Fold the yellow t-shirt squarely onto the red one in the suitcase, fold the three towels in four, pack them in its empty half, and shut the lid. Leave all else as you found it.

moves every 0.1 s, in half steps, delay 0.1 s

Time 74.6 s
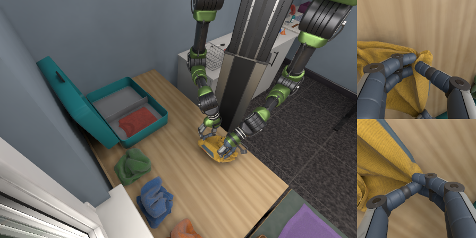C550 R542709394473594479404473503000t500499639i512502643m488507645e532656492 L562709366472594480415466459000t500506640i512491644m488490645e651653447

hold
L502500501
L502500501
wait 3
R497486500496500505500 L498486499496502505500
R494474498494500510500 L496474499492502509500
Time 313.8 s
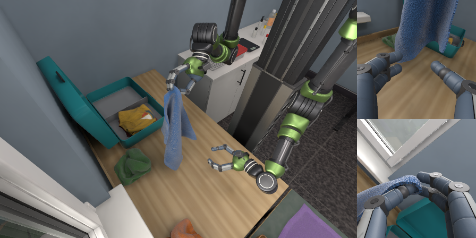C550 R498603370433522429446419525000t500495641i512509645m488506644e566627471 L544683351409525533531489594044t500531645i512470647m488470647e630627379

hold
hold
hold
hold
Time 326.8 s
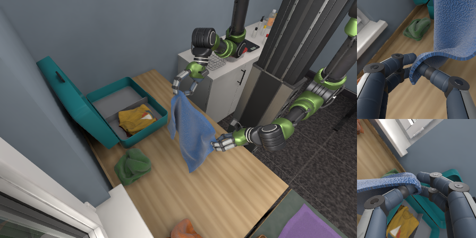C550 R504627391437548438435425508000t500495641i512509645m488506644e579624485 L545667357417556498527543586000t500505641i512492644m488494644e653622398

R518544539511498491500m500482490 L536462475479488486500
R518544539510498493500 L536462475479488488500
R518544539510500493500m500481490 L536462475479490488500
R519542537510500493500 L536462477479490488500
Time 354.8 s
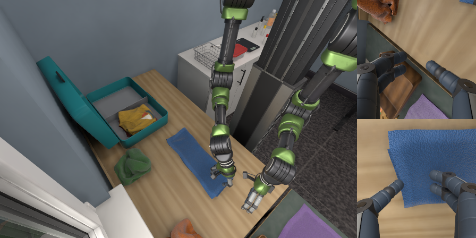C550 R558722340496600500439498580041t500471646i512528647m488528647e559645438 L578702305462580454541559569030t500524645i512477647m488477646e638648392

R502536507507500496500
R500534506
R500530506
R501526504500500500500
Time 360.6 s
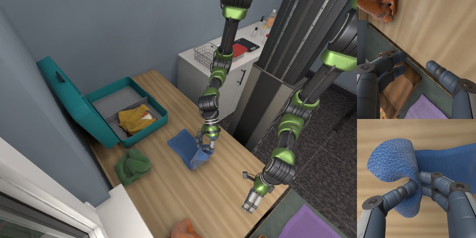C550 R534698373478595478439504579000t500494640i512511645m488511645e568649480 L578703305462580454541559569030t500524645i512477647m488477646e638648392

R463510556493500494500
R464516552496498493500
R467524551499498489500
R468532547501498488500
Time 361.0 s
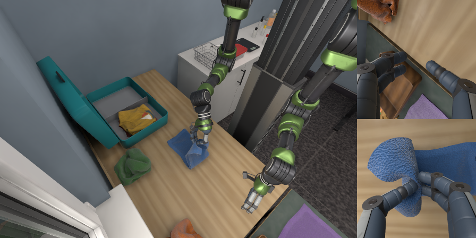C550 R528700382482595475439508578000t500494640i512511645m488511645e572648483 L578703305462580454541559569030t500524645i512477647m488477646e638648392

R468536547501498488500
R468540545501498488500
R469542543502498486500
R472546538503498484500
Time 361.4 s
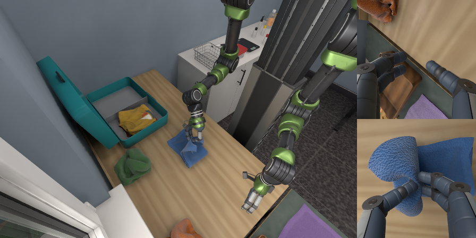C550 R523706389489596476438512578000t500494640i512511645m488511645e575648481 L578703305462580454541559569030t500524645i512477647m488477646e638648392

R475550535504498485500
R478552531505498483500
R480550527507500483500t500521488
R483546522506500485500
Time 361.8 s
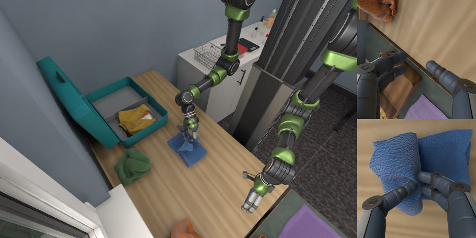C550 R520715394498598478439516578000t500494640i512510645m488511645e574648476 L578703305462580454541559569030t500524645i512477647m488477646e638648392

R486540519505500489500m500478489
R492526512
R498514508
hold
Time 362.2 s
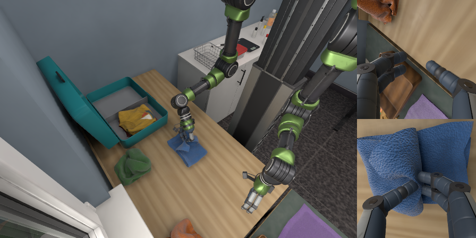C550 R518720396503598480440517578000t500494640i512510645m488511645e571649473 L578703305462580454541559569030t500524645i512477647m488477646e638648392

hold
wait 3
R502498501501500498500
hold
hold
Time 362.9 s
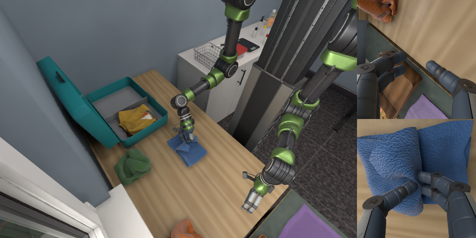C550 R518720396504598481440517578000t500494640i512510645m488511645e571649473 L578703305462580454541559569030t500524645i512477647m488477646e638648392

R502500501
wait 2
R499504504
R496510507
R493516508
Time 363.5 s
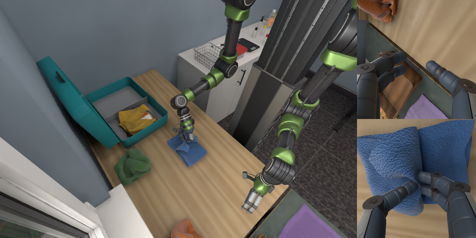C550 R518721396504598481440518578000t500494640i512510645m488511645e571649473 L578703305462580454541559569030t500524645i512477647m488477646e638648392

R491518510
R491518510
R491518510
hold
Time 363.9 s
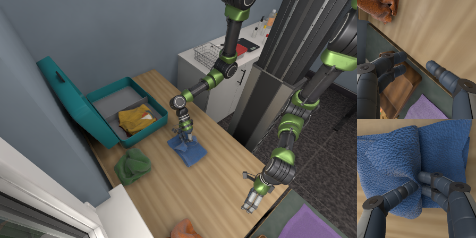C550 R516724398504598481440518578000t500494640i512510645m488511645e570649472 L578703305462580454541559569030t500524645i512477647m488477646e638648392

hold
hold
hold
hold
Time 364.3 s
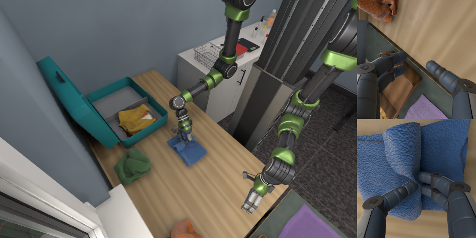C550 R516724398504598481440518578000t500494640i512510645m488511645e570649472 L578703305462580454541559569030t500524645i512477647m488477646e638648392

hold
R501500502
R499500504t500517491i500481491m500481491
Rt500513494i500485493m500485493
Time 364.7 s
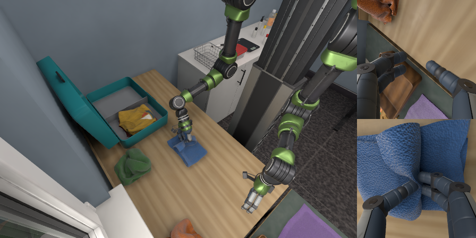C550 R516724398504598481440518578000t500494640i512511645m488511645e570649472 L578703305462580454541559569030t500524645i512477647m488477646e638648392

R499500504t500512495i500486494m500486494
R499500504t500504499i500493497m500493497
R498500506t500491503i500504500m500504500
R498500506t500486505i500508501m500508501
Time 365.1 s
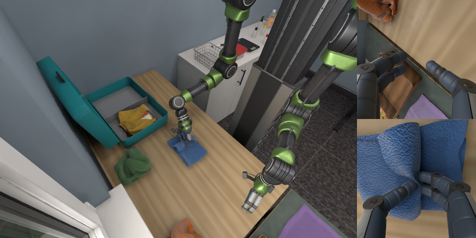C550 R515725399504598481440518578002t500493641i512512646m488512645e570649472 L578703305462580454541559569030t500524645i512477647m488477646e638648392

R498500506t500483505i500510501m500510502
Rt500485503m500508501
Rt500489501i500504500
Rt500493501m500501500
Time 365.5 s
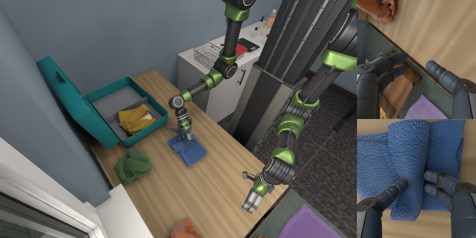C550 R515725399504598481440518578029t500475646i512521647m488521647e570649471 L578703305462580454541559569030t500524645i512477647m488477646e638648392

hold
Rt500499500
Rt500501500
Rt500502500
Rt500503500
Rt500503499
R499498502t500503499
R496500507t500503499
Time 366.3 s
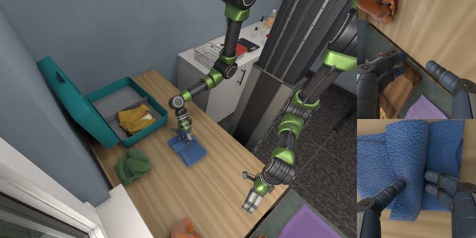C550 R515725399504598481440518578028t500476646i512521646m488521647e570649471 L578703305462580454541559569030t500524645i512477647m488477646e638648392

R490500514501500502500t500503500
R485502523503500503500t500503500
R482502528505500506500
R478502531507500506500
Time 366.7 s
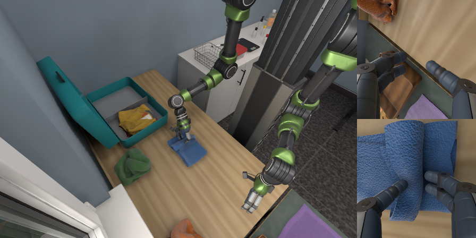C550 R513725402503598482440516578026t500478646i512521646m488521647e570649471 L578703305462580454541559569030t500524645i512477647m488477646e638648392

R478502533508500507500
R475502535508500507500
R475500535508500507500
R475500535508500507500
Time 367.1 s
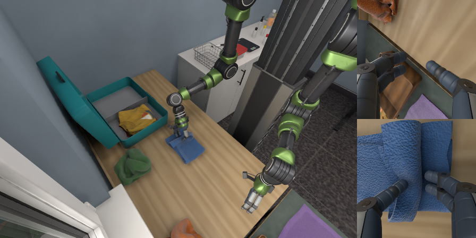C550 R509725407499599486439511579026t500478646i512521646m488521647e571649471 L578703305462580454541559569030t500524645i512477647m488477646e638648392

R475500535508500507500
R478498533508500507500
R479492529508502507500
R483484524
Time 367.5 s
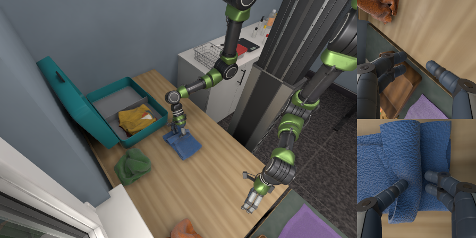C550 R505725412496599490439505579026t500478646i512521646m488521647e571649470 L578703305462580454541559569030t500524645i512477647m488477646e638648392

R488478519507500504500
R492476514505500504500t500501499
R495474509505500504500
R499480504t500499500
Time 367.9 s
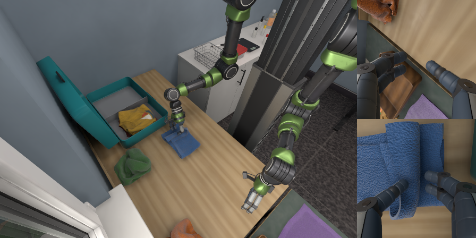C550 R503722415494600493439501579025t500479645i512521646m488521647e572649471 L578703305462580454541559569030t500524645i512477647m488477646e638648392

hold
hold
hold
hold
R510488488504500501500t500498500i500502500m500502500
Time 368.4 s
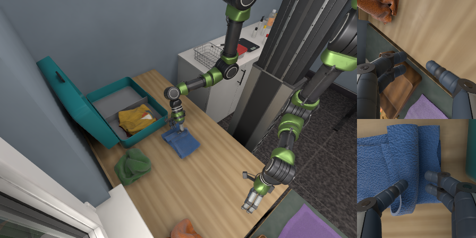C550 R503720415493600494439500580026t500478645i512521646m488521647e572649471 L578703305462580454541559569030t500524645i512477647m488477646e638648392

R520480475506500502500t500496500i500504500m500504500
R531472457512500501500t500496500
R541472445514500502500t500496500i500504500m500504500
R550480433518500503500
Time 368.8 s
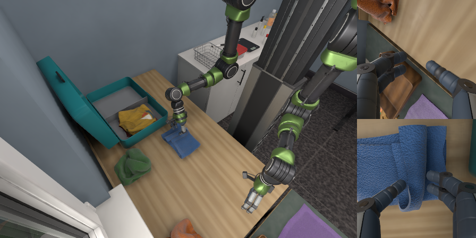C550 R507717410493600500439496579034t500474645i512525646m488525647e571649472 L578703305462580454541559569030t500524645i512477647m488477646e638648392

R555488426517500505500t500497500i500503500m500503500
R558500421517500505500
R558510421517502505500i500502500
R557520427515502506500
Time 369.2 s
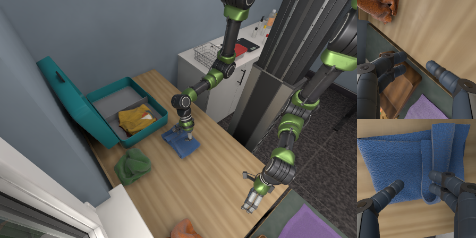C550 R515716398490599510440486579039t500471645i512527646m488527647e567650471 L578703305462580454541559569030t500524645i512477647m488477646e638648392

R552528434513502506500
R545534446511500505500
R536536456507500504500
R522528473
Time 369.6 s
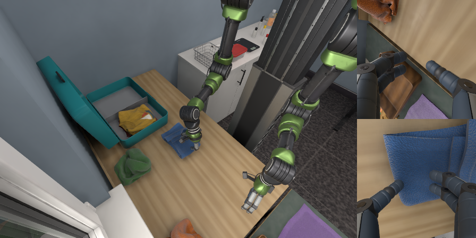C550 R523721388487598517441478578040t500471645i512528646m488528647e562650466 L578703305462580454541559569030t500524645i512477647m488477646e638648392

R512516487
hold
R502500501
hold
hold
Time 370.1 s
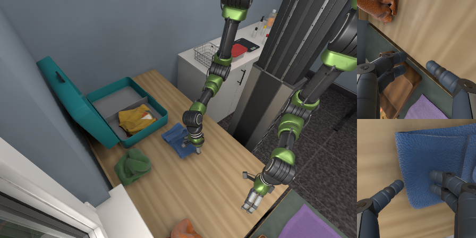C550 R524723386486597518441478578040t500471645i512528646m488528647e562650465 L578703305462580454541559569030t500524645i512477647m488477646e638648392

R502504501
R504508499
R507512498
R509516498
R509518498
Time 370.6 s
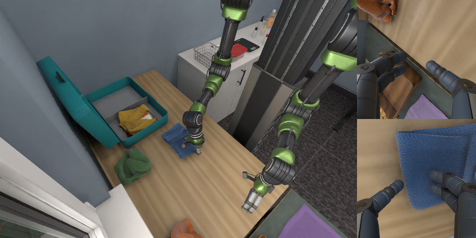C550 R524725386486597518441478578040t500471645i512528646m488528647e561650465 L578703305462580454541559569030t500524645i512477647m488477646e638648392

R506518500
R504518499
R504516501
R502510501
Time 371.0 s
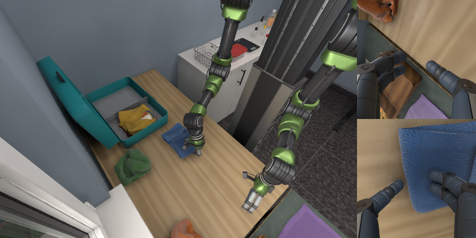C550 R525728386486597518441478578040t500471645i512528646m488528647e561650464 L578703305462580454541559569030t500524645i512477647m488477646e638648392

hold
hold
Ri500499500
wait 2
R501502504502500501500t500504500i500495500m500495500
R498502506505500504500t500505500
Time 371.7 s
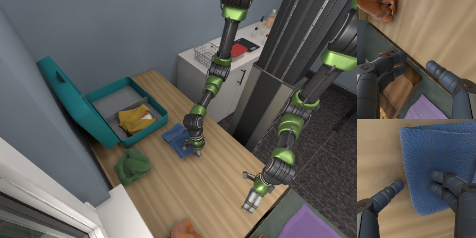C550 R525728385486597518441478578039t500472645i512529647m488528647e561650464 L578703305462580454541559569030t500524645i512477647m488477646e638648392

R498502508507500504500m500495500
R496500507507500506500t500505500i500495500m500494500
R496500507507500506500t500505500i500495500m500494500
R498500508507500506500i500495500m500494500
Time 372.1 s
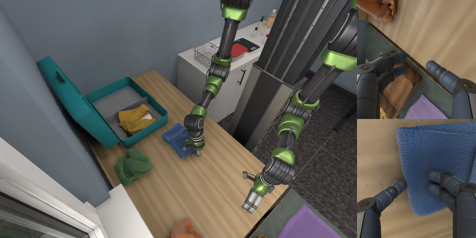C550 R525728386483596521442473577028t500478645i512524647m488523647e561650463 L578703305462580454541559569030t500524645i512477647m488477646e638648392

R498500508507500506500t500505500i500495500m500494500
R498500508507500506500t500505500i500495500m500494499
R496500507507500504500t500505500i500495500m500493499
R495500509507500504500t500505500i500494500
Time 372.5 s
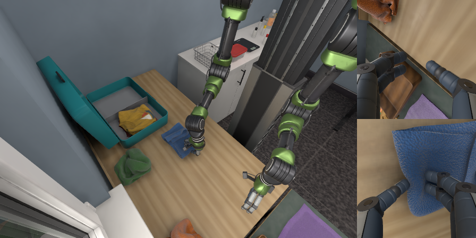C550 R524728387480595525442468575020t500482646i512520647m488519647e561650463 L578703305462580454541559569030t500524645i512477647m488477646e638648392

Ri500494500
Rt500502499i500499499m500498499
Rt500514494i500490496m500489496
Rt500524488i500482492m500481492
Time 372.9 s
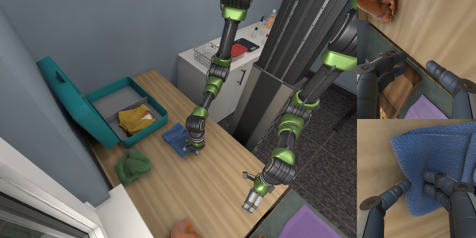C550 R524728388479594527443466575015t500484645i512516646m488516646e560650462 L578703305462580454541559569030t500524645i512477647m488477646e638648392

Rt500533480i500474488m500473487
Rt500528482
Rt500526484
Rm500476489
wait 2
R501490504498500499500
R498476506495500496500
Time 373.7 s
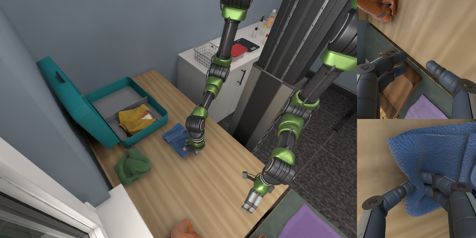C550 R523728388479594527443466575004t500491642i512512645m488513645e560650462 L578703305462580454541559569030t500524645i512477647m488477646e638648392

R495462509492500493500
R495452511488500492500
R494444513486500492500
R494440513484500491500
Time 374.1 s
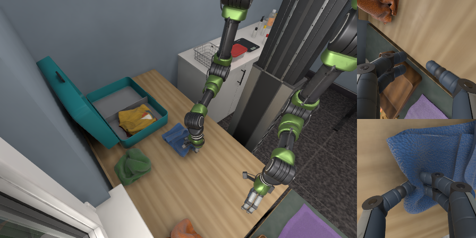C550 R523723389482596523442471576004t500491643i512511644m488512645e562650466 L578703305462580454541559569030t500524645i512477647m488477646e638648392

R494440513482500491500
R493442510481500493500
R495448511483500493500
R495456509487500494500
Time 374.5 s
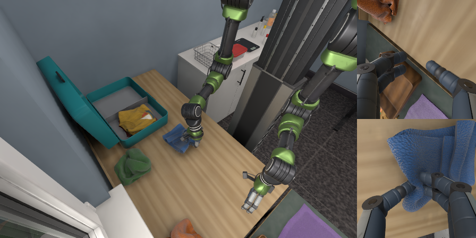C550 R522713390487598513441481578004t500491643i512511644m488512645e565650470 L578703305462580454541559569030t500524645i512477647m488477646e638648392

R498470506
hold
hold
hold
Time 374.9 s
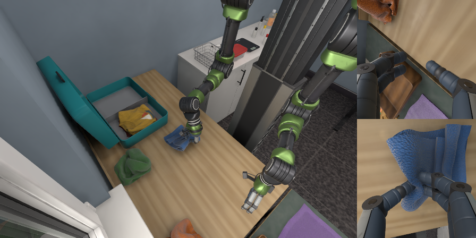C550 R521709391489599509440486579004t500491643i512511644m488512645e566650471 L578703305462580454541559569030t500524645i512477647m488477646e638648392

hold
R501498502
hold
hold
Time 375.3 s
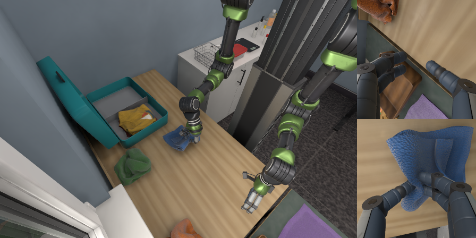C550 R521709391489599509440486579004t500491643i512511644m488512645e566650471 L578703305462580454541559569030t500524645i512477647m488477646e638648392

R495480509496498501500
R491462516492498500500
R486440525486498498500
R483426530482500497500
